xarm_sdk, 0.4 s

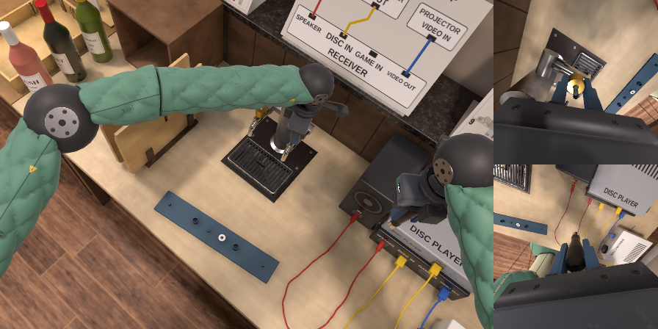R 603 -536 392, 0 0 -100, 17 -99 0, 26. L 838 -308 200, 0 0 -100, -99 11 0, 27. Base. Camera 269 -274 1073, 45 7 -89, 27 -96 6
right.set_servo_cartesian([602.8, -536.0, 392.5, 179.9, 0.2, 9.5])
right.set_gripper_position(204)
left.set_servo_cartesian([837.8, -307.9, 199.7, -179.9, 0.0, -96.6])
left.set_gripper_position(212)
base.move(0.0, 0.0, 0.0)

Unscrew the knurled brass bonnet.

right.set_servo_cartesian([602.8, -535.9, 392.6, 179.9, 0.2, 9.5])
right.set_gripper_position(3)
left.set_servo_cartesian([838.2, -307.6, 199.8, -180.0, 0.0, -95.4])
left.set_gripper_position(297)
